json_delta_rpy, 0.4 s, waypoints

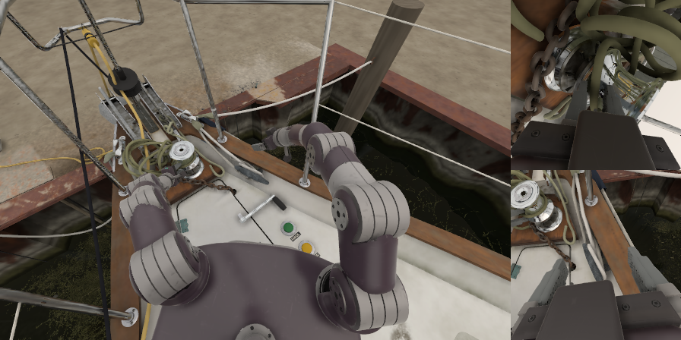R 631 48 363, 44 53 -72, 77 -64 0, 94. L 581 484 146, 85 1 -53, 51 24 82, 27. Camera 15 13 1062, 55 6 -83, 12 -99 0

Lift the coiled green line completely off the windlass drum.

{"right": {"position": {"x": 0.1, "y": -0.1, "z": 0.0}}, "left": {"position": {"x": 1.6, "y": -0.8, "z": -0.6}, "rotation": {"roll": -0.5, "pitch": 0.0, "yaw": 0.0}, "grip": 0.00}}
